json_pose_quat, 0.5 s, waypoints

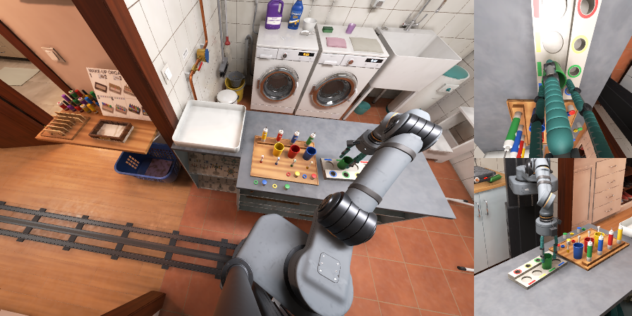R 688 -52 81, 0 0 -100, -26 -97 0, 61. Base. Camera -5 207 839, 41 29 -87, 57 -82 0
{"arm": {"position": [0.688, -0.052, 0.081], "rotation": [0.001, 0.992, -0.129, 0.001], "gripper": 0.061}, "base": [0.000, 0.000, 0.000]}

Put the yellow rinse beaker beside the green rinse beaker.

{"arm": {"position": [0.667, 0.000, 0.139], "rotation": [0.002, 0.992, -0.129, 0.000]}}
